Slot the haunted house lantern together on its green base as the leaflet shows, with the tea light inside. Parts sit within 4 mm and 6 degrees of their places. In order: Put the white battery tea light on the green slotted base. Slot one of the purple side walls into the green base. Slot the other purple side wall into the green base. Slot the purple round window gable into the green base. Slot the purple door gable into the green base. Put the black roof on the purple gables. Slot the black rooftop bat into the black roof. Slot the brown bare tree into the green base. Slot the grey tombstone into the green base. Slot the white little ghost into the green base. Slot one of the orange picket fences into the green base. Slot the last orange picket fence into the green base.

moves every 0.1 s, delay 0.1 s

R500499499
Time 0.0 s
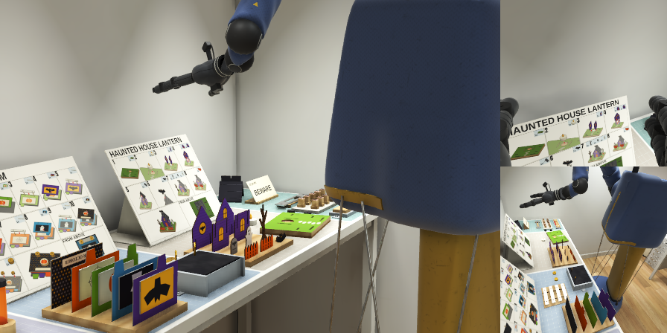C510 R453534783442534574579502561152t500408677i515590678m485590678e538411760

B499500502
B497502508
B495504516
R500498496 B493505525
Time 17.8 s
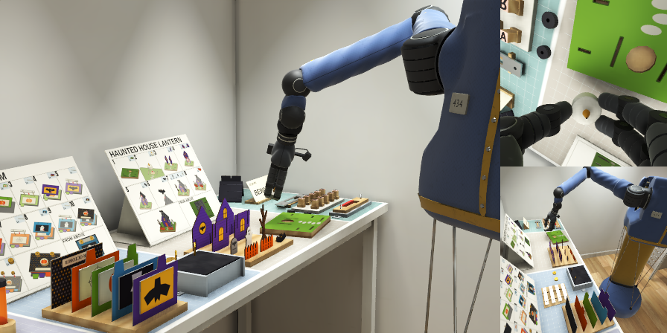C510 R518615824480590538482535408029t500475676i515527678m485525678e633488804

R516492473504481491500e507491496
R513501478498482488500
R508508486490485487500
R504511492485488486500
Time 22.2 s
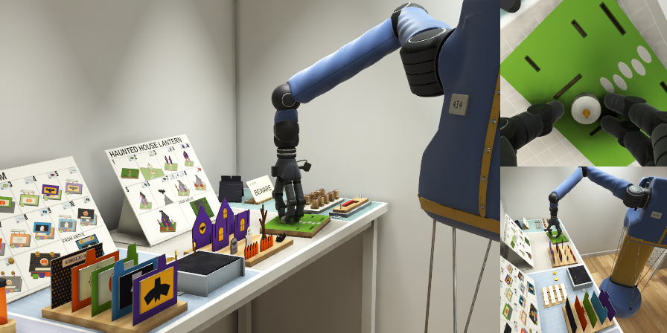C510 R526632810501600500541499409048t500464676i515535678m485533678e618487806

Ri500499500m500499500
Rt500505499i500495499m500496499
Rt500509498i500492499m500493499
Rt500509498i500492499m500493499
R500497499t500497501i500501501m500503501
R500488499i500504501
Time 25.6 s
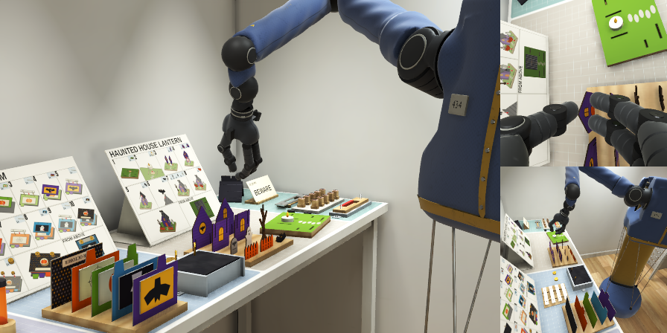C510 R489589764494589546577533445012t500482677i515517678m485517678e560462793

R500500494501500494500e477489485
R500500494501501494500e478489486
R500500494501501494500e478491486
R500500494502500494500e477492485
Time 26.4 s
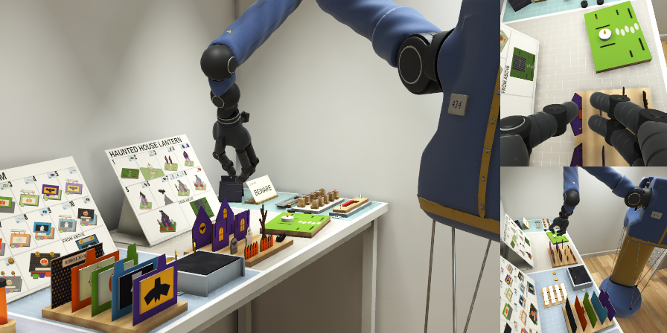C510 R489591759512586550581521446012t500482677i515517678m485517678e538453779

R501505494503500493500e472500481
R501507494503500493500e471503481
R501515495502500494500e471511484
R500525496502500495500e471519487
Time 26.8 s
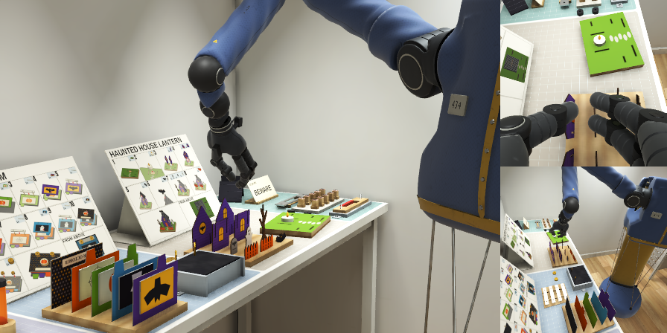C510 R489594757521582554583514446012t500482677i515517678m485517678e525452769

R501529497502500495500e471522487
R501525498e475512484
R501519499e481501483
R502509499e490498489
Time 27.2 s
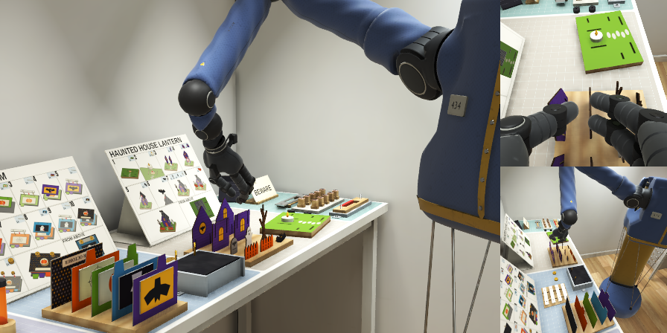C510 R489606756527578556584510446012t500482677i515517678m485517678e513458762

hold
hold
R501499500
hold
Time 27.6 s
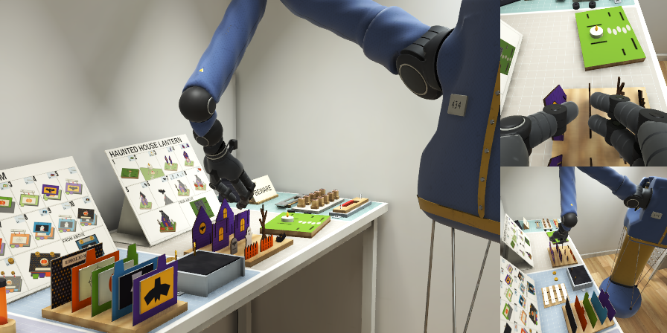C510 R489609756526578556584510446012t500482677i515517678m485517678e510456759

hold
hold
R502498500
hold
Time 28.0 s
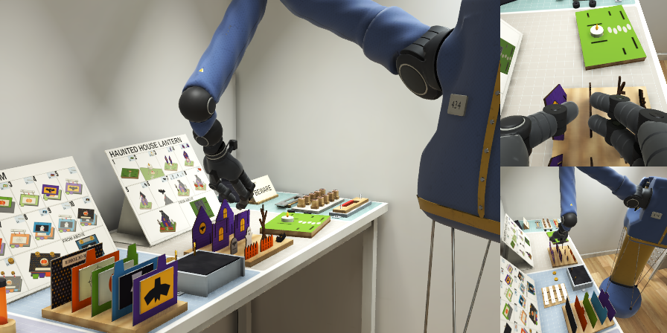C510 R489609756526579556584510446012t500482677i515517678m485517678e510456759

hold
hold
R504506498e491500491
R506514497e483498481
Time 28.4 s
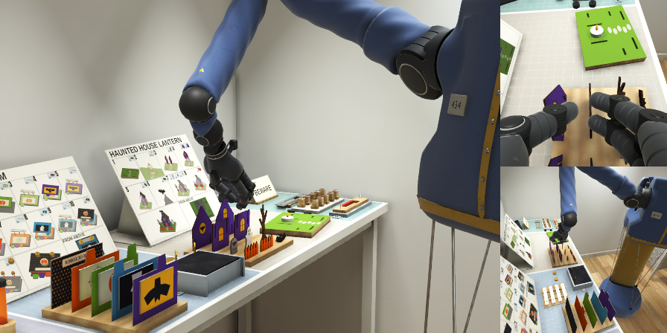C510 R489609756526579556584510446012t500482677i515517678m485517678e511456759

R505521497e478500475
R502524498e478505477
R501521499e484510487
R501515500t500504500i500495500m500496500e491512497
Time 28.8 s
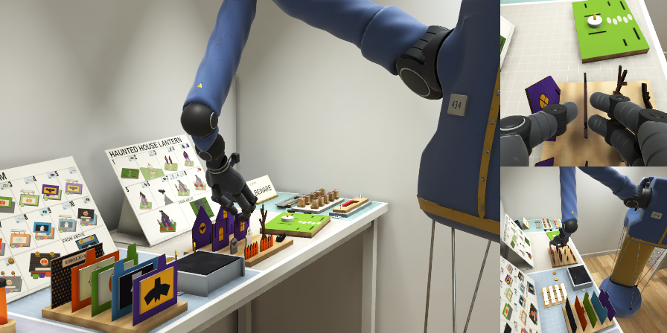C510 R490619756527578557584510446012t500482677i515517678m485517678e502456749

R501508500t500505500m500495500
R501502499t500505500i500494500m500495500
Rt500505500i500494500m500495500
Rt500505500i500494500m500498500
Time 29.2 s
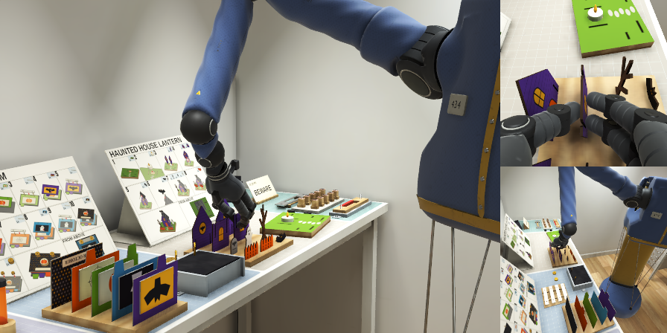C510 R490622756527578556584510446003t500487677i515512678m485513678e499458748

Rt500502499i500498499m500497499
R501499500t500506496i500496497m500493496
Rt500511494i500493495m500490495
Rt500512494i500492496
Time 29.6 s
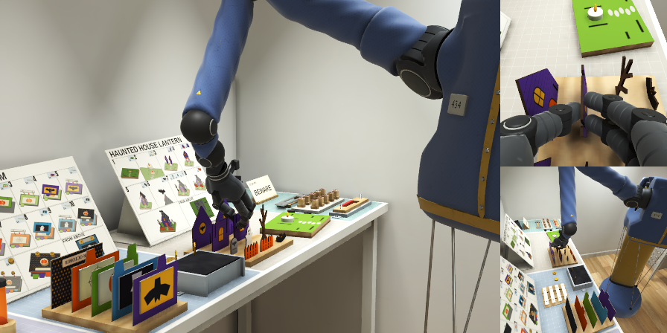C510 R490622755526579556584510446000t500488676i515509678m485512678e499459748

R502498500t500511495m500490496
hold
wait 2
R501494500
R501489500500499500500
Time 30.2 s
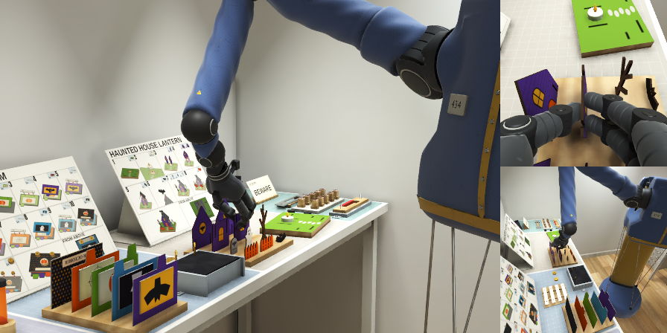C510 R490622756526579556584510446000t500489676i515509677m485511678e499459748

R502482500499498501500
R503477501498497502500
R505477505497494504500e523475508
R507480508496491506500e526468505
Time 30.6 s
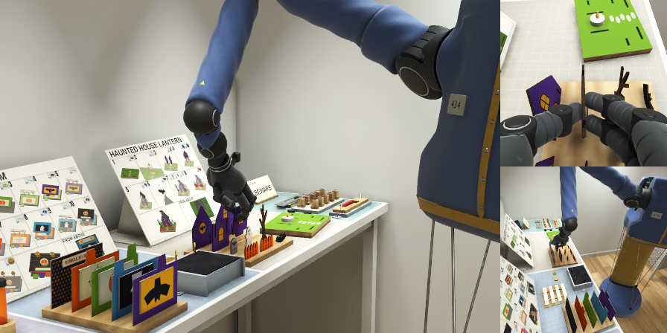C510 R490616756524580555585510449000t500489676i515509677m485511678e505453751

R509481511495489508500e531463504
R511482514495487510500e536460504
R514483518495486511500e539459502
R517483522496484513500e542459500
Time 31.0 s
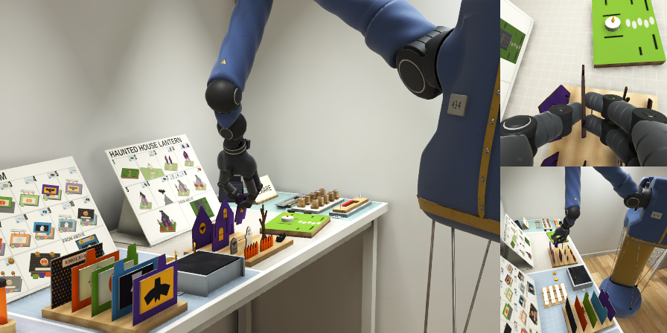C510 R493609761506585552591517462000t500489676i515509677m485511678e518436752

R520483526497481513500e543462500
R523484529500481511500e535469497
R523484532503481508500e527477497
R524486535506480504500e529486507
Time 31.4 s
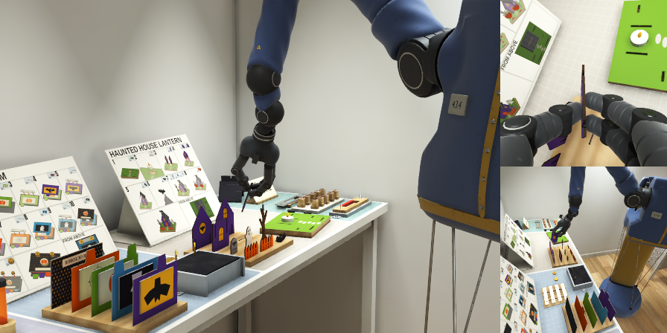C510 R500603771478586547594532485000t500489676i515509677m485511678e534419749

R526487538508479499500e537493519
R527489538510480494500e533497520
R526491536511482490500e521498512
R524493532511483487500
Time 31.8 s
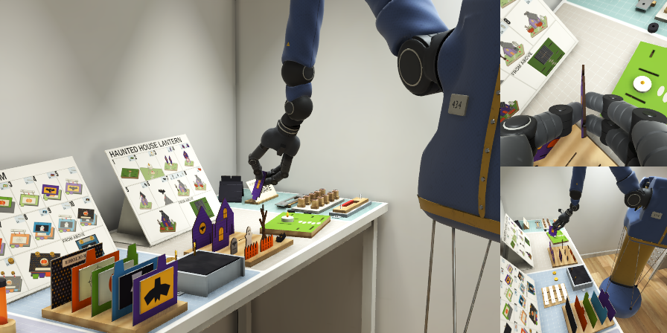C510 R510597787465581547594531517000t500489676i515509677m485511678e548414753

R522495530511483486500
R522497528510483486500
R522499527510483486500
R522501526508482487500
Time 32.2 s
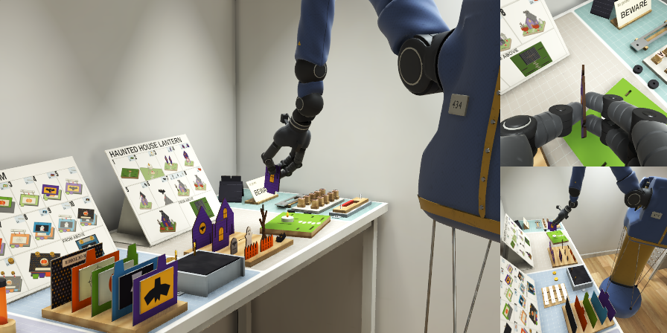C510 R519596801468580551590508544000t500489676i515509677m485511678e552413754

R522504523506481488500
R522507521503480491500
R520510519500478495500
R518514515499477500500
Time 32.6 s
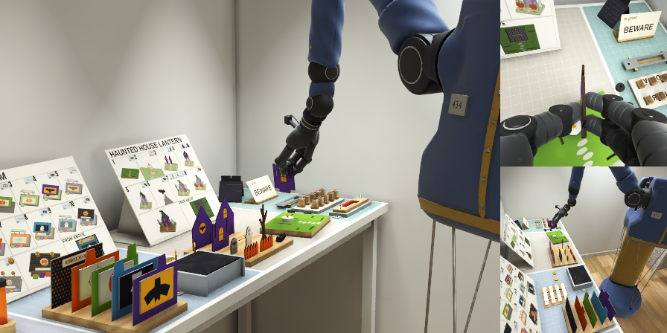C510 R528598811467581549573489567000t500489676i515509677m485511678e557415760

R516518512498477505500
R512523507499480507500
R508527503500483507500
R504526500501489505500
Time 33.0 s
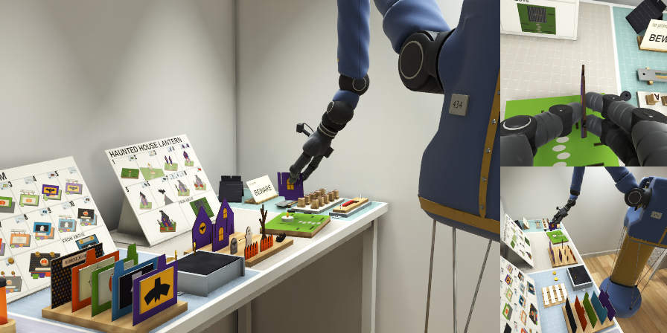C510 R534606816450580534549493587000t500489676i515509677m485510678e571426775

R501522500
R500513498
R500504498500500501500
hold
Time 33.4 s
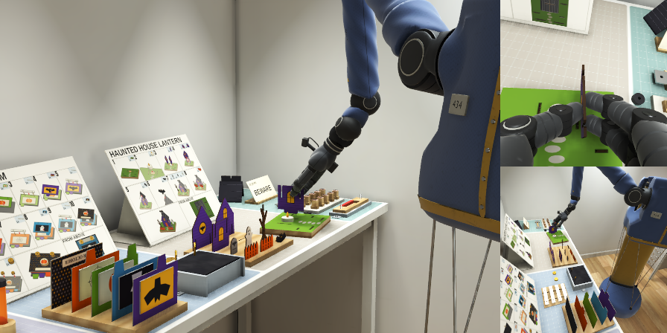C510 R534616817444577529540494591000t500489676i515509677m485510677e573438784

hold
hold
hold
hold
R499499498
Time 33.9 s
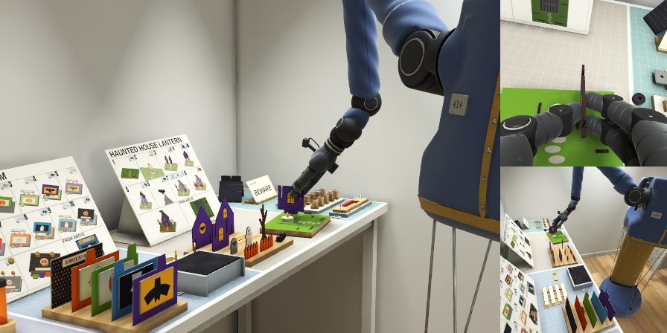C510 R534615817443577529540495591000t500489676i515509677m485510677e573439785

hold
hold
hold
R501499499
R502501498498501500500
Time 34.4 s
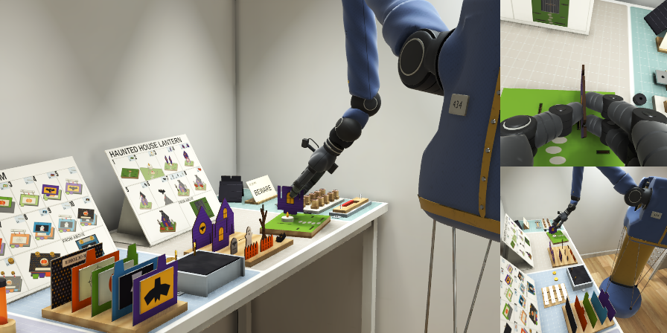C510 R534616816443577529540495591000t500489676i515509677m485510677e573439785

R503503497496502500500
R502504498
R501504499
R500503499
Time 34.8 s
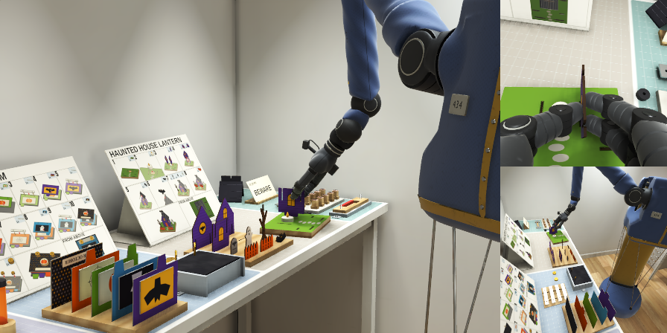C510 R535617816444578527542498591000t500489676i515509677m485510677e573440785

R501502499
R501501499
R500501499
R500501499
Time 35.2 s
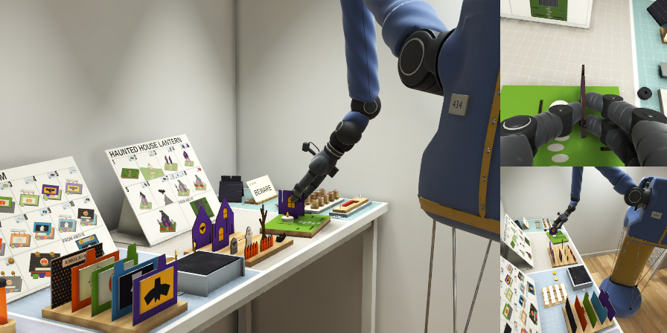C510 R535619816444578527542498591000t500489676i515509677m485510677e572441786

R501501499
R501501499i500493498m500490496
R500502499
R500504499
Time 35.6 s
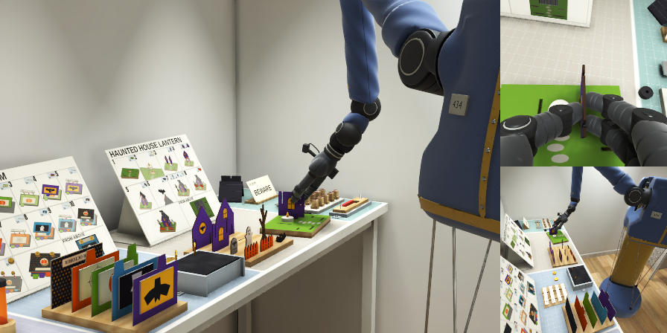C510 R535620816444578527542498591000t500489676i515509678m485510677e572442787

R501504499
R501502499
hold
R500499499
hold
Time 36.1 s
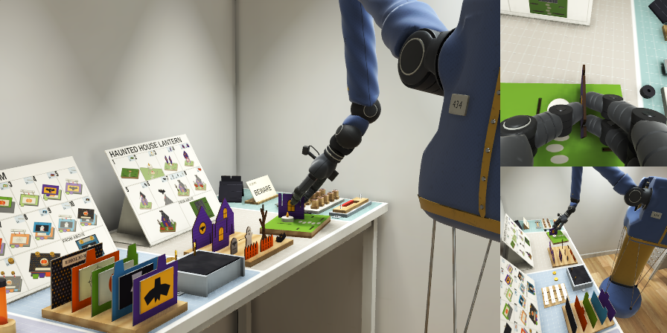C510 R535621816444578528542498591000t500489676i515509678m485510677e572444788

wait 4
Rt500506498i500495498m500494498
R501498499t500501500i500499500m500499500
Rt500499500i500501500m500501500
Rt500498500i500503500m500502500
Rt500497499i500504499m500504499
Rt500496500i500504500m500504500
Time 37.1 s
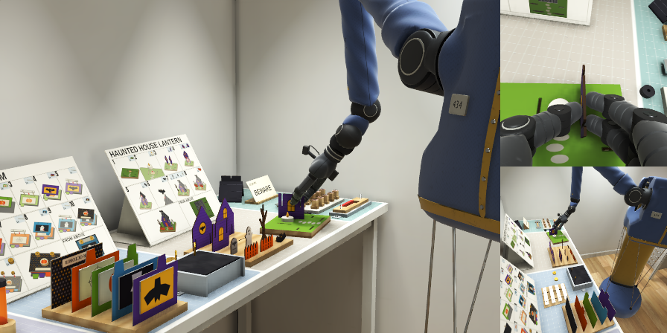C510 R535621816444578527542498591002t500487676i515511678m485512678e572444787

Rt500497500i500505500m500503500
Rt500497500m500502500
Rt500498500
R500498499m500501500
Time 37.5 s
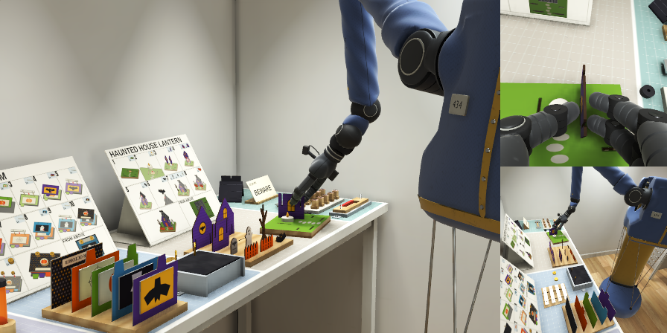C510 R535621816444578527542498591010t500483676i515516678m485516678e572444787

R500494499t500499501
R500486499
R501475499499501500500
R501462499
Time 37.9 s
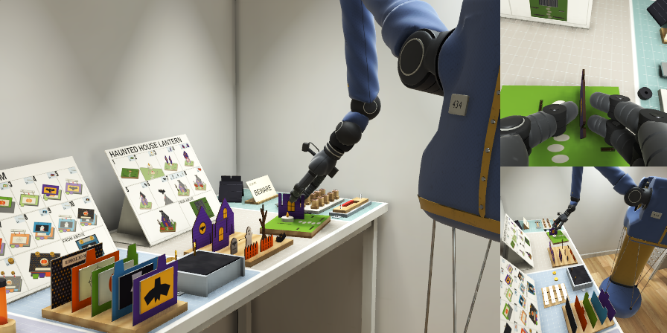C510 R535618816444578528542498591012t500482677i515517678m485516678e572441786

R498459498500504498500
R493470499500512495500
R486485497500520493500
R480496495501523493500
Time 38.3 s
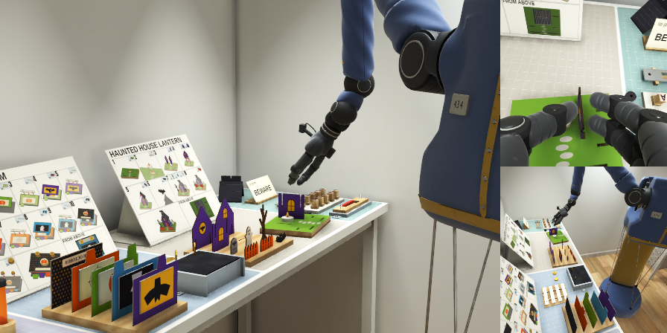C510 R533604816451581534553497585012t500482677i515517678m485516678e571426775

R476502490502524496500
R473504485501524502500
R472504478499523507500
R472503473496521511500
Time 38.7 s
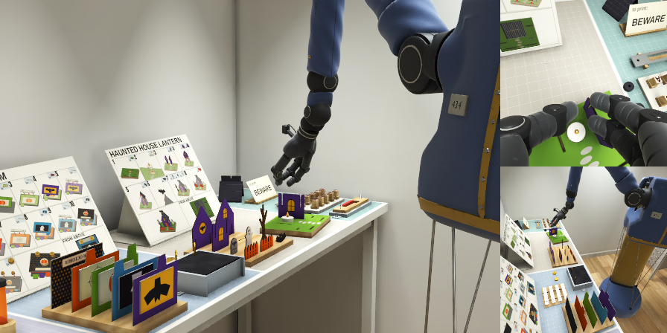C510 R523606811467581548579496562012t500482677i515517678m485516678e557421766

R472502469494519513500
R472502463491518513500
R471501459490517513500
R470499455489517513500
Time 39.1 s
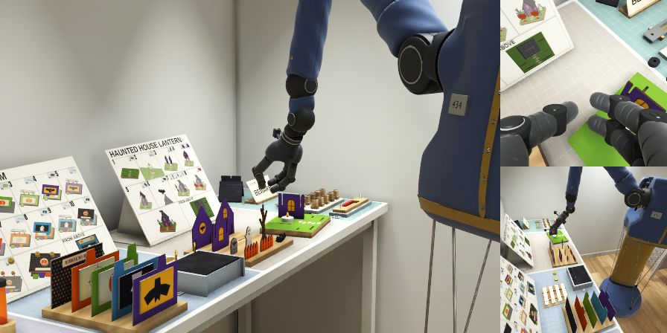C510 R510607797466581549592516537012t500482677i515517678m485516678e552424765

R470498450488517512500
R470496447488517510500e482506495
R471495446489517507500e473505488
R472494447491518503500e464504480
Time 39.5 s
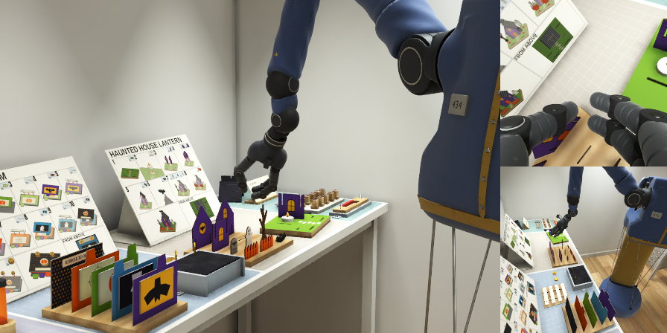C510 R497606776465583544593535508012t500482677i515517678m485516678e546425764

R474494449493517499500e462506479
R478494454496516495500e463510480
R481495460498515493500e460510475
R482496463500515491500e458512472
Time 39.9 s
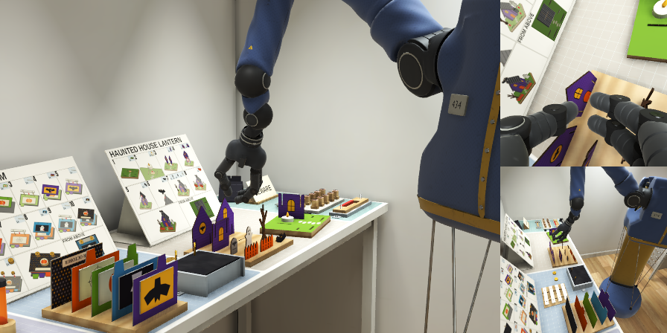C510 R487605755479587544593532482012t500482677i515517678m485516678e531427754

R482496462502515489500e458523481
R483496462504515488500e459535491
R485497467506515488500e458538489
R488498472507514488500e457534479
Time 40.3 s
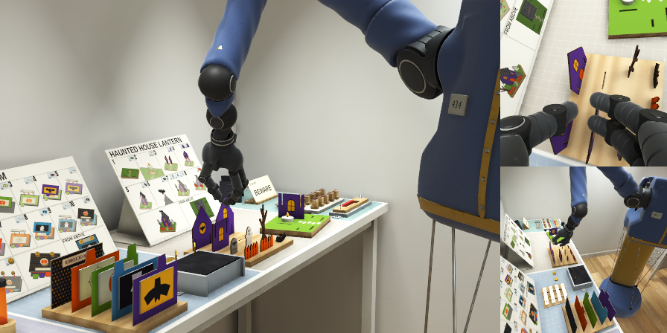C510 R479603740503587549591518463012t500482677i515517678m485516678e514434745

R491501476507513490500e458526467
R493508481506511492500
R496514488505508495500
R499517495503504498500
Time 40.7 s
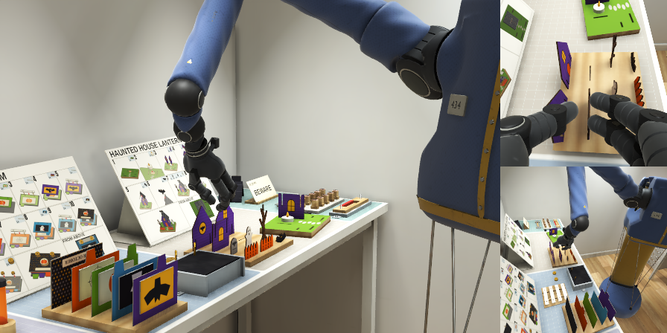C510 R476605731524580555585510449012t500482677i515517678m485516678e497445732

R501515500
R502508501
R502501500499500500500
hold
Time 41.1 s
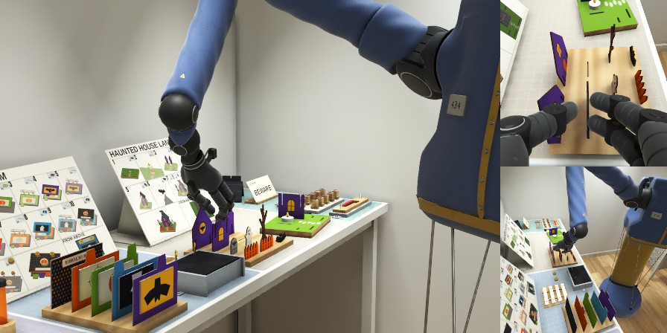C510 R476611731526579556584510447012t500482677i515517678m485516678e491451728

hold
hold
hold
R502498500
hold
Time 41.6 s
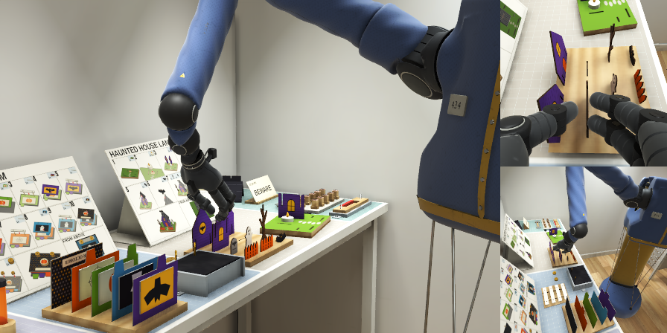C510 R475611731526579556584509447012t500482677i515517678m485516678e491450728

hold
hold
R502505499
R503513499
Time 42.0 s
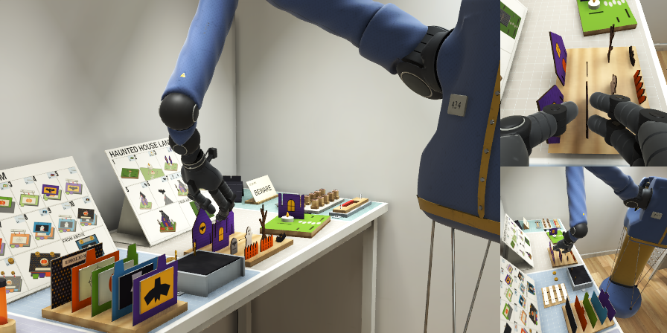C510 R476611731526579556584510447012t500482677i515517678m485516678e491450728

R502519499
R501520500
R501517500
R501512500t500505500i500496500m500497501
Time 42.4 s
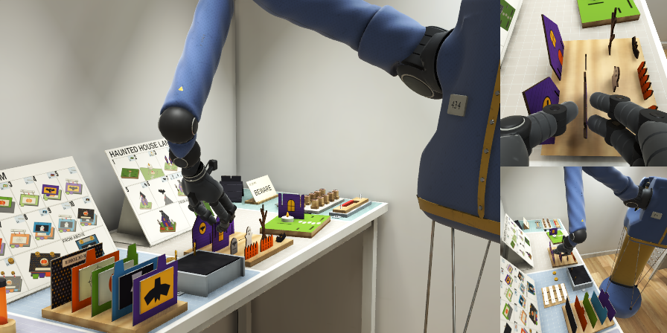C510 R476619731527579556584509447012t500482677i515517678m485516678e487456726

R501506499i500495500m500496501
Rt500506500m500496500
R501499499t500506500i500495500m500494500
Rt500505500i500495500m500494500
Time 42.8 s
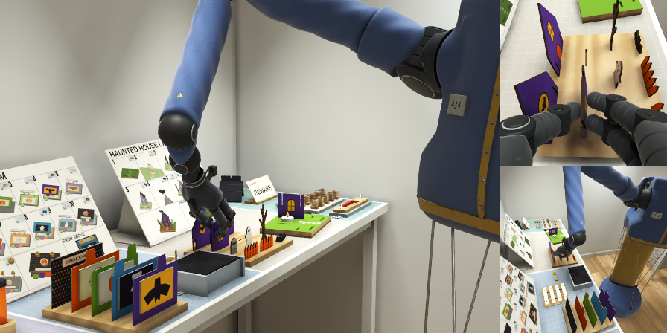C510 R476622731526579556584510447003t500487677i515512678m485513678e485459726

Rt500500499i500495500m500499500
Rt500504498i500499499m500496498
R502498500t500509496i500496498m500493497
R502494500t500514494i500494496m500490495
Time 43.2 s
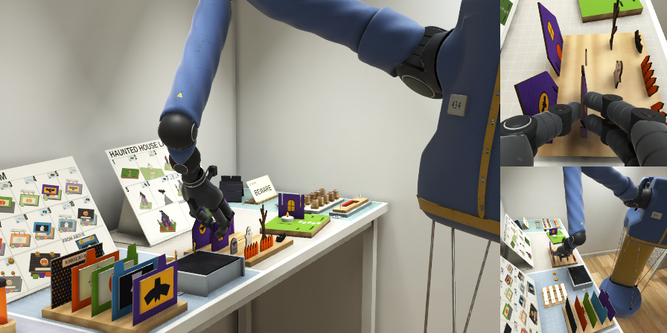C510 R476622731526579556584509447000t500488677i515509678m485512679e485459726

R501488499t500514494i500492496m500489495
R501480499m500488495
R501473500500499501500
R502470505498496502500i500491497e520487523
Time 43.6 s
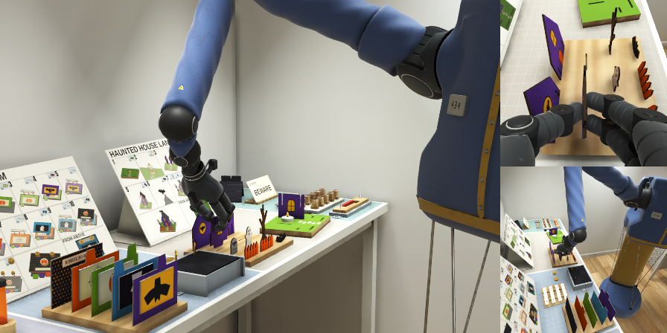C510 R476617730526579555584509447000t500490676i515510678m485511678e488456727

R504469510497493503500m500489496e529485536
R505471512495491504500e533475529
R505473515495490505500e532467514
R505475517496489505500e533463509
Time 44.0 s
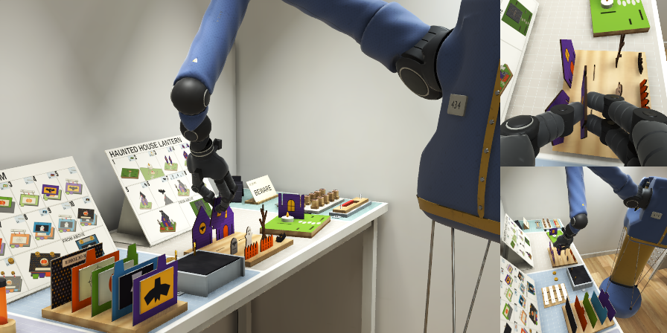C510 R476605735516584553589511456000t500490676i515510678m485511678e500446739

R506476519496489506500e536464509
R507478520496489506500i500490496m500490496e538464508
R508480523497489506500e537466505
R509481525498489506500e536468502
